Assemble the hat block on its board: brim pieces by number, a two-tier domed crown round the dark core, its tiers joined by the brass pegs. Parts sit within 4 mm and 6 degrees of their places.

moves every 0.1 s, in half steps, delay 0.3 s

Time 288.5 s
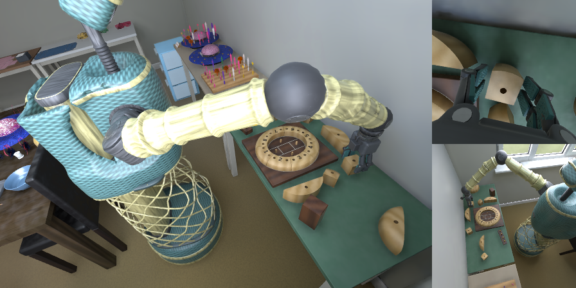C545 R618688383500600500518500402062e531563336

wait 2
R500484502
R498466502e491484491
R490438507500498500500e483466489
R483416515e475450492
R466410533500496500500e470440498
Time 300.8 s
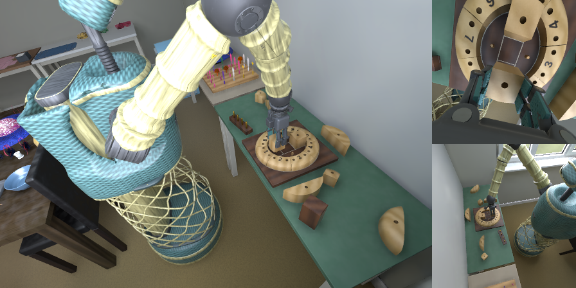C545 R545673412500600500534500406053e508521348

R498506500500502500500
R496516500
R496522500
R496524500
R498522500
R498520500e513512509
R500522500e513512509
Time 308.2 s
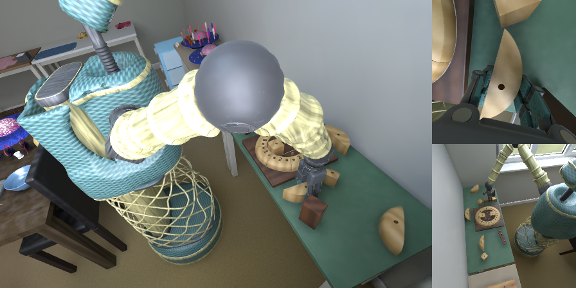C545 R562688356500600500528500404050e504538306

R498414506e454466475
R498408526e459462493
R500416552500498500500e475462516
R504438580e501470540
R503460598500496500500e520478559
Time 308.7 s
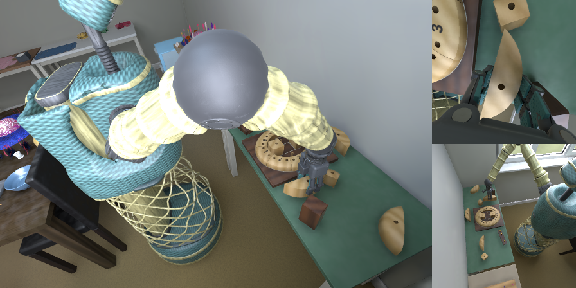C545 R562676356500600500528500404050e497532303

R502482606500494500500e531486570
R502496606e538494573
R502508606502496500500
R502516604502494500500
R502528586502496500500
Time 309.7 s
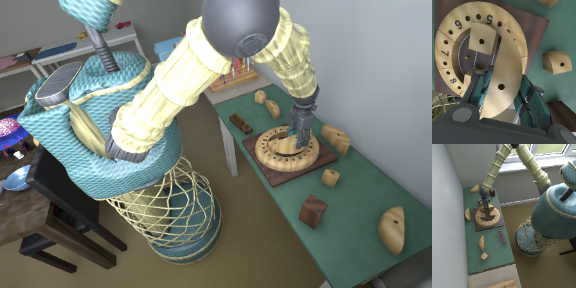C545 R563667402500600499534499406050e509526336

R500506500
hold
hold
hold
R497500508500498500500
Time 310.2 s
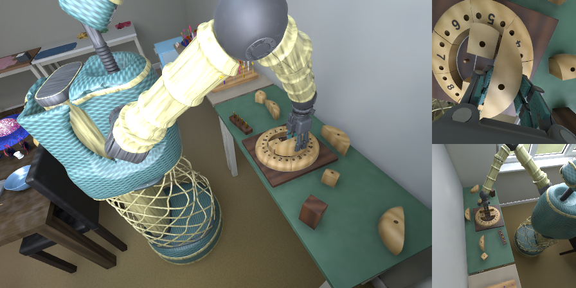C545 R563672404500600500534500406050e512528338

R493504515500498502500
R495510510
R498516504
R500520500
R500522500
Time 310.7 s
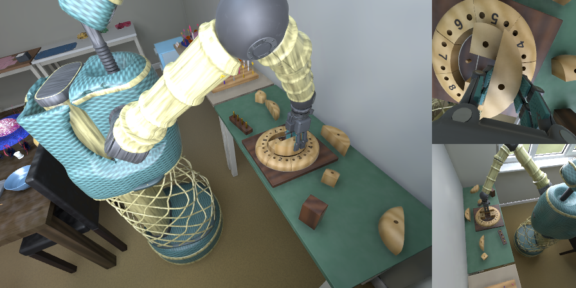C545 R562673405499600500534500406050e512528340

R500520500
R500520500e510514499
R500520498e512516499
R500522498e510514503
R500524500e511512507
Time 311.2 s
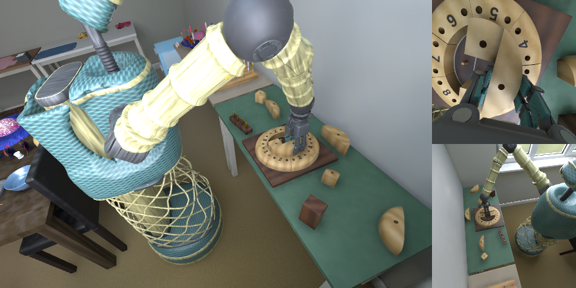C545 R562679405499600500534500406050e515531342

R498522500e509510509
Re507506508
R498512500
hold
hold
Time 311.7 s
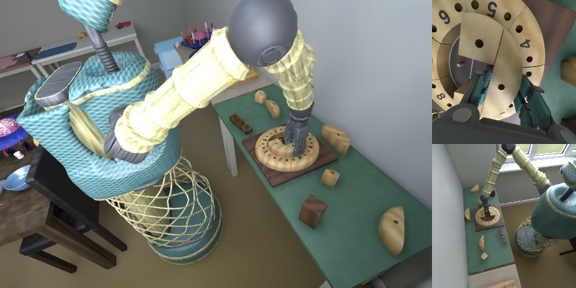C545 R563683405499600500534500406050e517534343

R498506500
R498500500500500500516
hold
hold
R500498500
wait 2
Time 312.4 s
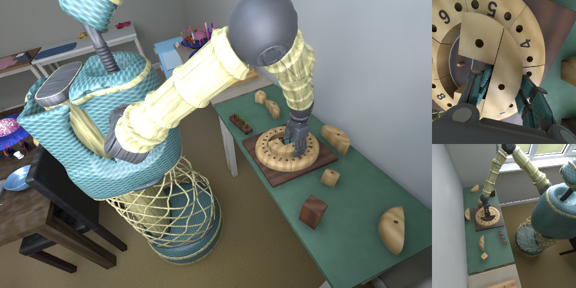C545 R562683405499600500534500406066e517534343

hold
R500486500
R500466500
R502438500500502500500
R508420503500508500493
R539432513500534500500e480476505
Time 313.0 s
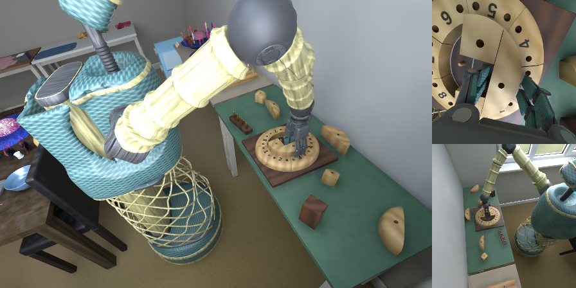C545 R563681405499600500534500406066e516533342

R572456523500562500500e503492540
R590480527500576500500e517502563
R590492529500578500500e523510572
R590498527500578500500e528520574
R590504527500578500500e530526576
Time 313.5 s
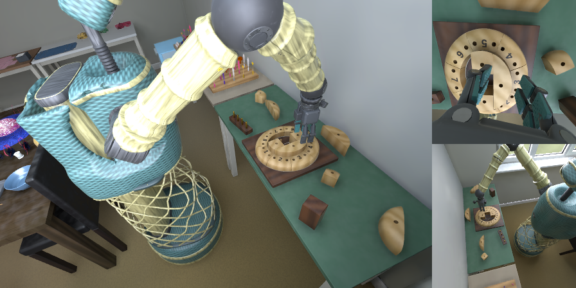C545 R574665408500600501502501400059e511526343

R592512529500578498500e532532578
R594516527498578498500e534542578
R590524527500576498500e536552576
R586532526500572498500e535558572
R568536521500556498500e530554556
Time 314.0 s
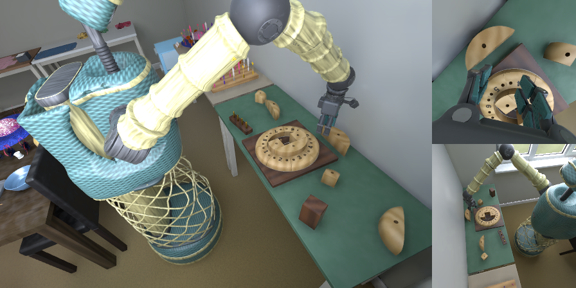C545 R597665415499600500438500421059e519532363

R543534513500536498500
R520526505500518498500
R508516499500506498500
hold
R500502500
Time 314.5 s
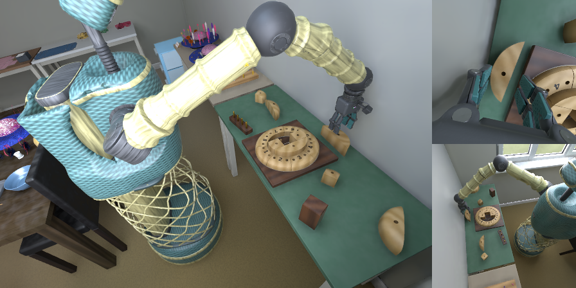C545 R618673422499600500405499470059e528547380

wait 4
R500500500
hold
hold
R500514500
R502528498
R502544498
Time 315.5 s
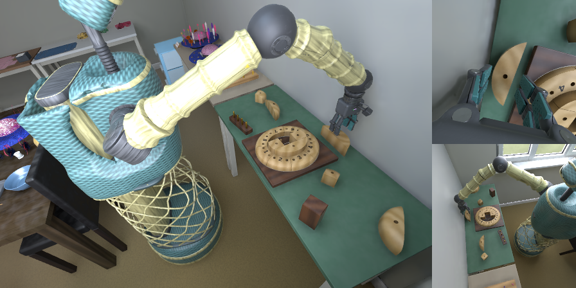C545 R618675421500600500404500471059e529549381

R502552500
R500544500
R500528500
R498512500
R498502500
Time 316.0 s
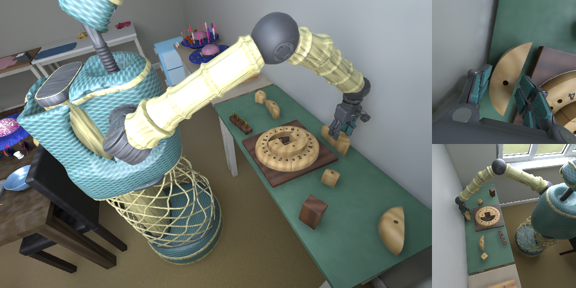C545 R619684421500600500404500471059e531554382

hold
R500500500500500500483
hold
hold
hold
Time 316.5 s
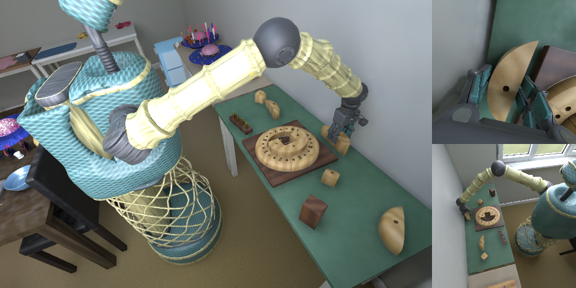C545 R618688421500600500404500471059e532556383

hold
hold
R498484500
R496464500500498500500e491478489
R484436503500488500500e479454482
R466418505500476500500e468434478
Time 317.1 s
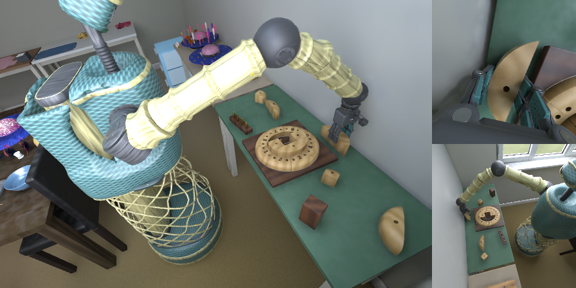C545 R618688421500600500404500471050e532556383

R443414510500460500500e460422471
R423424514500446500500e455422463
R409438517500436502500e457430457
R401450517498430502500e459440455
R397462518498428502500
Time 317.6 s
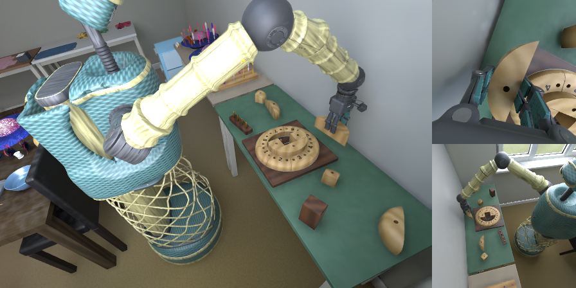C545 R609670422501600500414501449050e525542378

R393472518500424502500
R391482518500422502500e470466452
R391492518500422502500e477476456
R391506518500424502500e485486463
R397520518500428502500e494496472
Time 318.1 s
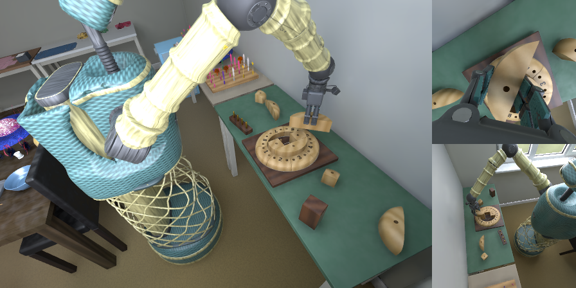C545 R581659427501600500466500406050e513525366

R419540514500442502500e507508489
R445552510500460502500e516518505
R472548506500480502500e519520511
R490536503500494500500e515516511
R498522500
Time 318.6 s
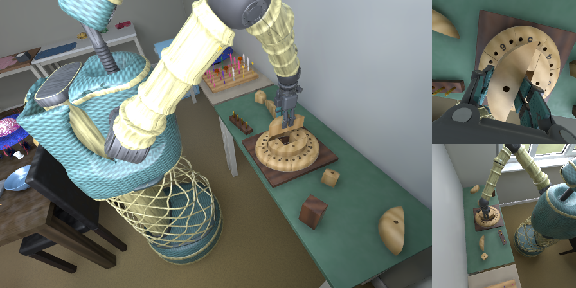C545 R555664431500600500529500404050e510522359

R498514500
R500506500
hold
hold
R504500494
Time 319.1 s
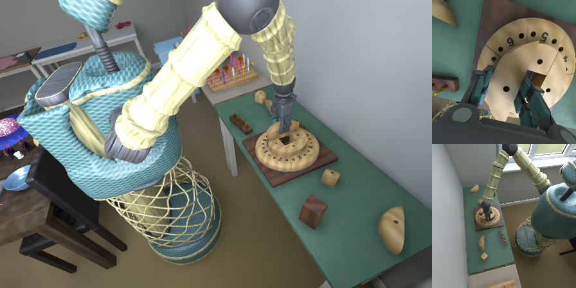C545 R553673432500600500534500406050e514526361

R507504487
R505510490
R502516498
R498520502
R498522502
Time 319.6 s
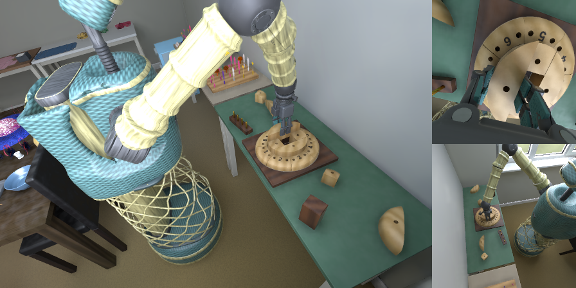C545 R554674430500600500534500406050e514526361

R500522500
R500520500
R500518502
R500522502e511514507
R500524502
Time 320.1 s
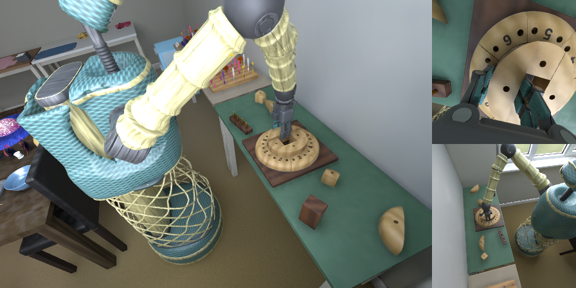C545 R554680430500600500534500406050e516529364

R500524502
hold
hold
R500506502500500500516
R500500502
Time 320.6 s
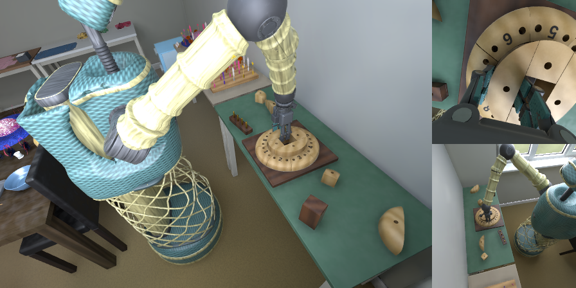C545 R554683430500600500534500406050e518531365

hold
R498496500
hold
hold
hold
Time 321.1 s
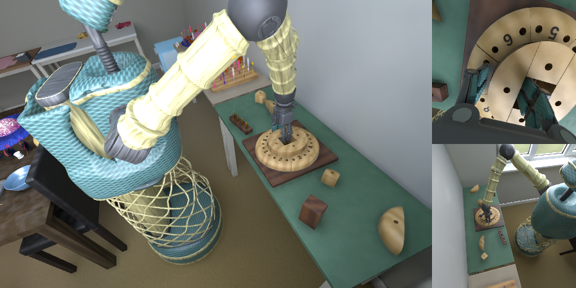C545 R554683430500600500534500406066e518531366

hold
R500484500
R500466500
R498440502e478472470
R491420511500500500460e468464468
R469430536500502500500e466462501
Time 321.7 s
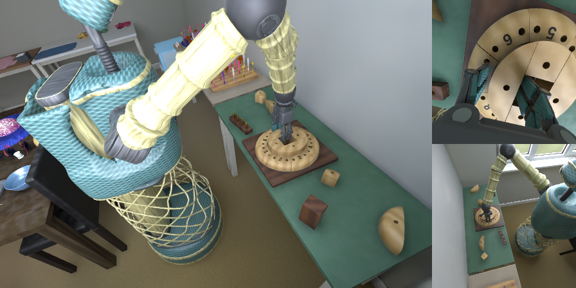C545 R554681430500600500534500406066e517530365

R445454564
R434476581500502502500
R430486583500504502500
R430492581500504500500e479482574
R430496581500504500500
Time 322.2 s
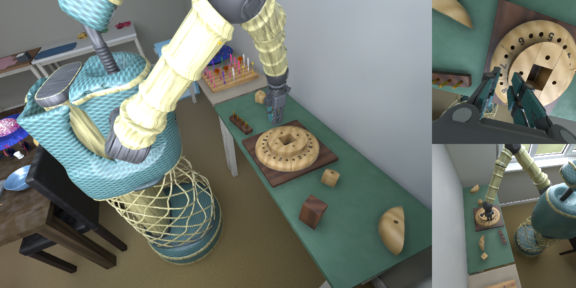C545 R546664440501600500533500405026e509521364

R430500583
R430504583502502502500
R428506582502504502500e478498576
R430510579e478502578
R434518579500502500500e478508580
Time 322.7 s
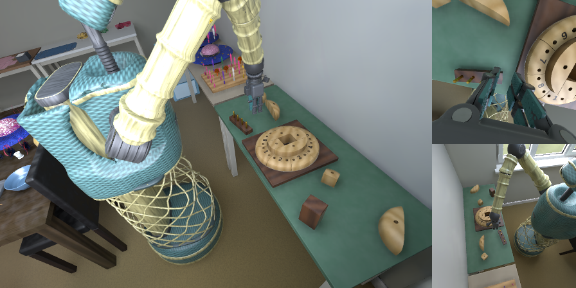C545 R528663460500600499530499405026e502515386

R437524575500504500500
R450528558
R467528539
R483522519
R494514506
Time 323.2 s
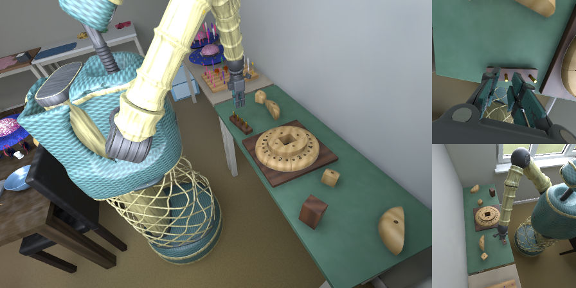C545 R508668484500600499526499404026e495516409

R498508500
hold
hold
hold
R500512500
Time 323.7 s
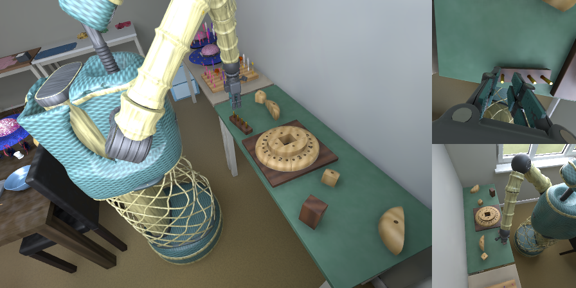C545 R505672488500600500526499403026e493519417

R500526500
R500540502
R500548502e514528527
R500542500e514524521
R500526498502502500500e505514516
R498512498e501506508
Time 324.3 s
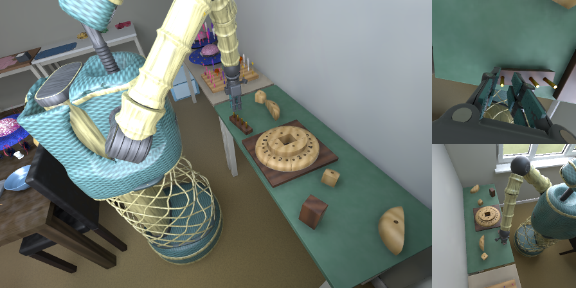C545 R505676488500600500526500403026e494521421

Re498502504
hold
R500500500500500500474
R500500500
hold
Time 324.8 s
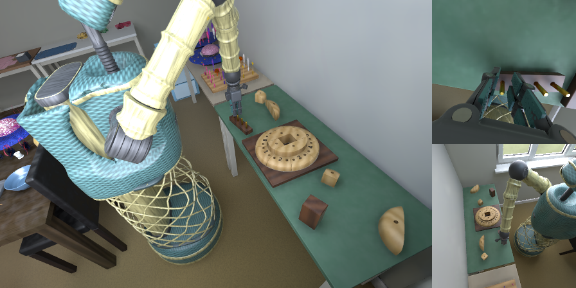C545 R505684487500600500525500403026e496525424

hold
hold
hold
R500486500
R500468500
R500442498
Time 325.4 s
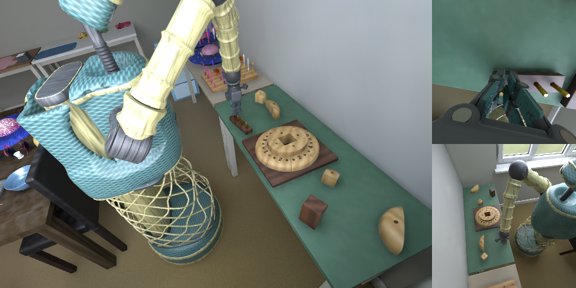C545 R505684488500600500525500403009e496525424

R504420494
R518412477e498458422
R535420457e507464407
R548436440e511472405
R555450428e513480407
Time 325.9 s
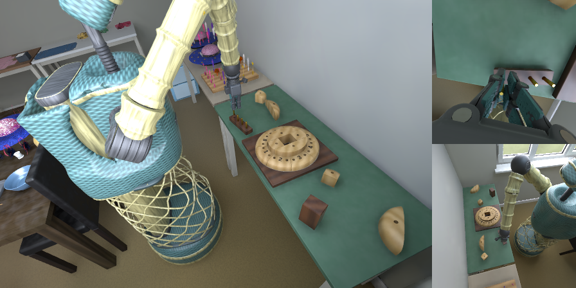C545 R505672487500600500525500403009e493518417

R558460423e513486409
R562470421e514492415
R562478419e514496419
R562482417e512500421
R562486419498500498500e510504423
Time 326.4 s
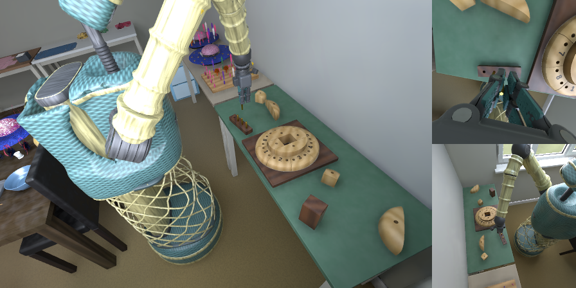C545 R518655470500600501525501403009e496511390

R562490419e510508425
R564494417
R564498417
R564502417e511516433
R564506419e513522433
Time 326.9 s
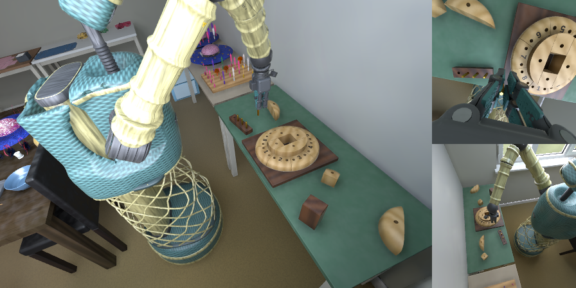C545 R535651448500600500526500403009e500512367

R564510419e513524437
R562514419e512524443
R560524421e514526451
R555532428e519530458
R542536447e518528475
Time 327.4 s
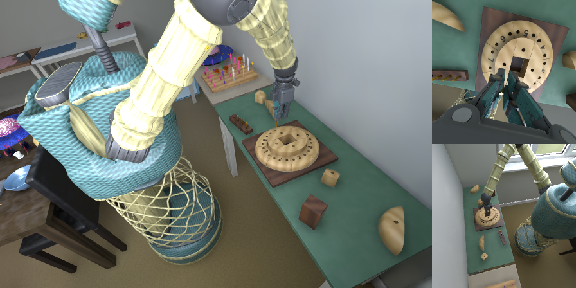C545 R553652425500600501526501403009e504517348

R526536466e515522489
R511526487e512514501
R504514498
R500506500
R498504500
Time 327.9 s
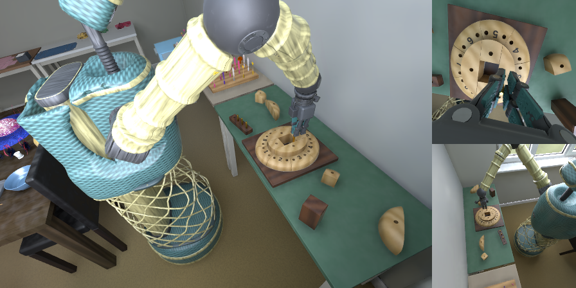C545 R566661408500600500526501403009e508525337

hold
hold
hold
hold
R500506502
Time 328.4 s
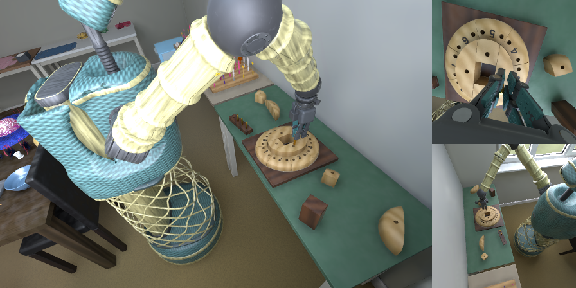C545 R566663407500600500526500403009e509526338

R498514502
R498516502
R498516502
R498520500
R500526500
R500532500
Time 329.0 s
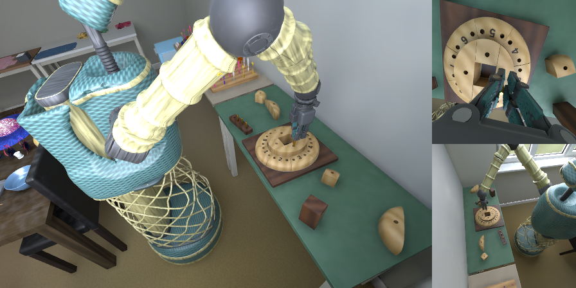C545 R566666407500600500526500403009e510527339

R500538500e516518505
R500536500
R500534500
R502530500
R502526500
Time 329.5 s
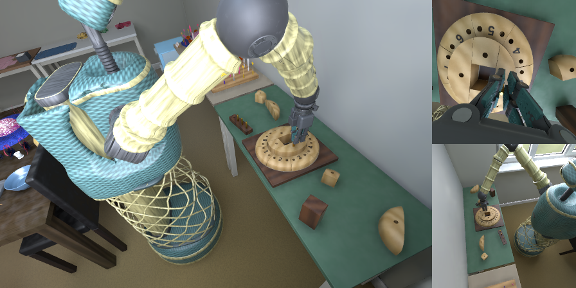C545 R566671407500600500526500403009e513529341

hold
R500512500
hold
hold
R500506500500500500517
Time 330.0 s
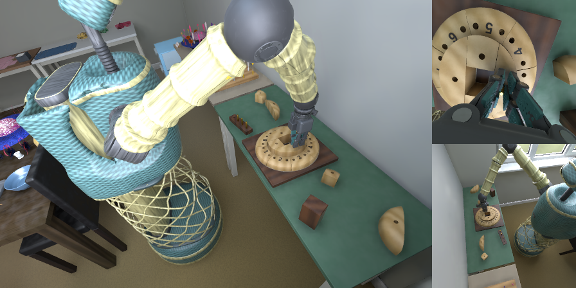C545 R566676407500600500526500403009e516532343

R500502500
R500498502
R500498502
hold
hold
hold
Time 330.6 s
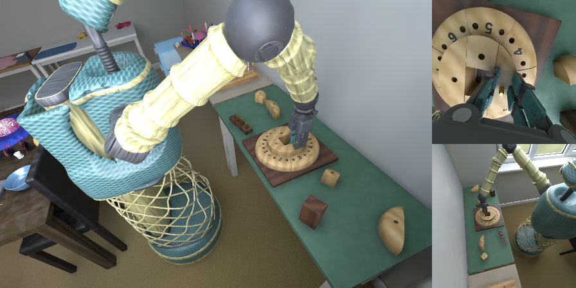C545 R566676407499600500526500403026e516532343

hold
R500486500
R498468500
R496442504e474474480
R489424511500502498508e464466481
R470430534500506500500
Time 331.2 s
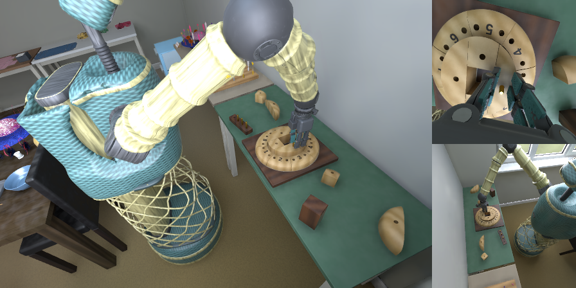C545 R566674407500600500526500403026e515531343

R450446560500508500500
R439468575500510500500
R432484579500510500500e483468561
R432498577500510502500
R434506577500510502500
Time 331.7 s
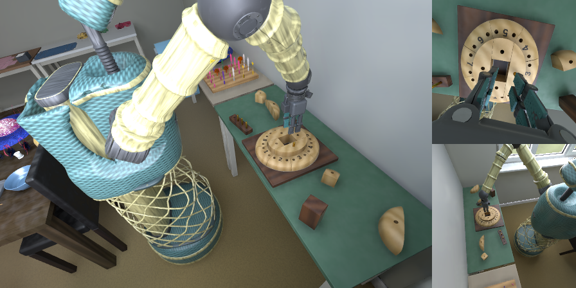C545 R558658417501600500521500402034e506521343

R432512579500510502500
R432516581502512500500e490488581
R432524577502512500500
R435530575502510502500
R437536573500508502500
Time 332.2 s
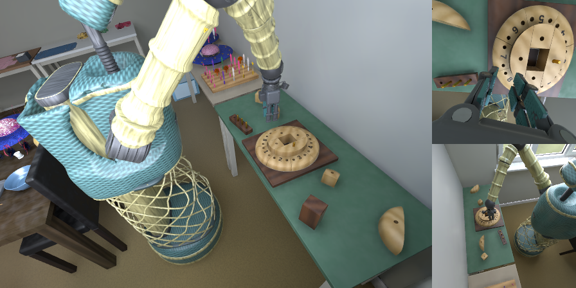C545 R539658438500600499511499401034e501513365

R443540564500508500500e492508587
R457538547502506500500e497512566
R476534528502504500500e501514546
R489524513e504512526
R496514506e505508512
